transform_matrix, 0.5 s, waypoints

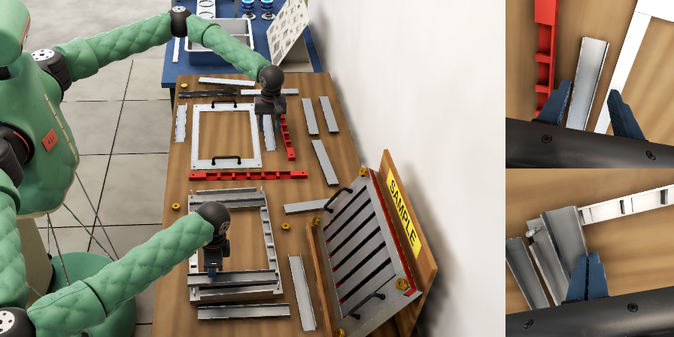R 656 -391 47, -4 0 -100, -11 99 1, 1. L 825 245 63, 0 -1 -100, -100 -6 0, 48. Base. Camera 746 -1233 1154, 1 75 -66, 100 0 2
right matrix: -0.993 -0.108 -0.042 0.656 -0.108 0.994 0.001 -0.391 0.042 0.005 -0.999 0.047; gripper: 0.001
left matrix: 0.064 -0.998 -0.002 0.825 -0.998 -0.064 -0.006 0.245 0.006 0.002 -1.000 0.063; gripper: 0.048
base: 0.000 0.000 0.000

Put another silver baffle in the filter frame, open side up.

right matrix: -0.993 -0.112 -0.038 0.656 -0.112 0.994 0.001 -0.391 0.038 0.005 -0.999 0.047; gripper: 0.000
left matrix: 0.067 -0.998 -0.001 0.827 -0.998 -0.067 -0.004 0.247 0.004 0.001 -1.000 0.060
